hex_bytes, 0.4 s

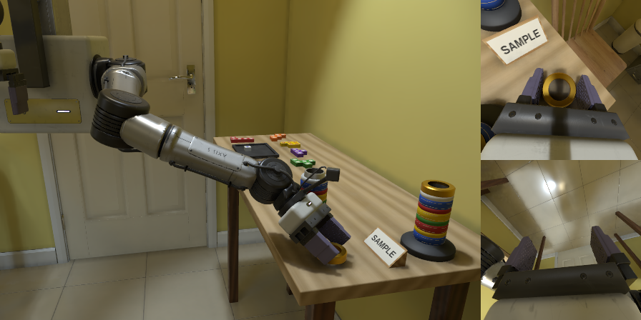R -468 120 691, 0 100 0, -100 0 -3, 94. L 179 365 609, 68 57 -46, -55 0 -83, 57. Base. Camera 394, 0 31 95, 100 -1 0

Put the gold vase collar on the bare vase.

800800800800800800000B1C76451B75A802879876800800800
